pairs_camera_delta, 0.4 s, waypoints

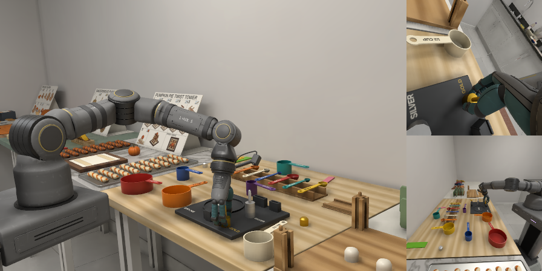R 57 212 1058, 15 92 36, -42 39 -82, 18, tips 14 24 104, 17 54 105, 2 55 105. Base. Camera 444, -6 -98 -19

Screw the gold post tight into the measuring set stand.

position x=-2 y=+6 z=+1 rotation rx=+3.7 ry=+54.4 rz=+10.8 grip=-14 thumb thumb_x=+2 thumb_y=+28 thumb_z=-11 index index_x=+0 index_y=-19 index_z=-7 middle middle_x=+1 middle_y=-10 middle_z=-4 | base forward=+0 left=+0 turn_left=+0.0
